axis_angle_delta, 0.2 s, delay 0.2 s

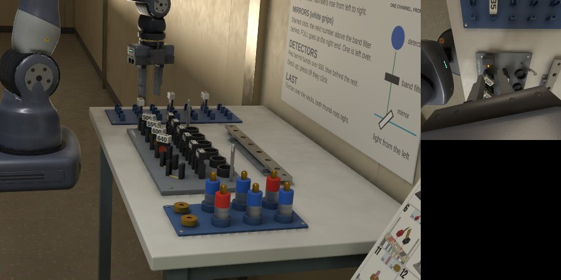R 361 108 121, 0 -1 -100, 95 30 0, 31. Base. Camera 37 -1519 505, 28 91 -29, 96 -27 6

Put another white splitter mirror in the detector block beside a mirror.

position: 0.2 9.8 -0.2; rotation: 0.03 -0.02 -1.00 12.0
base: 0.0 0.0 0.0
